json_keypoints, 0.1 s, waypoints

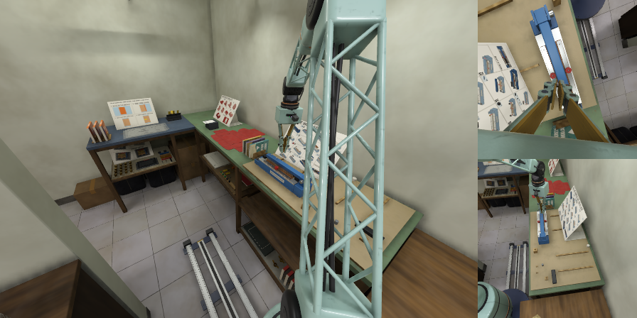R 624 -506 200, -2 0 -100, 47 88 -1, 5. Base. Camera 56 162 648, 72 -45 -53, -53 -85 0
{"arm": {"points": [625.9, -506.2, 320.3, 617.8, -516.7, 200.4, 629.4, -494.8, 200.2]}, "base": [0.0, 0.0, 0.000]}

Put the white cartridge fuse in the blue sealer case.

{"arm": {"points": [682.2, -508.7, 311.3, 677.8, -517.7, 191.3, 686.6, -499.2, 191.3]}, "base": [0.0, 0.2, 0.000]}
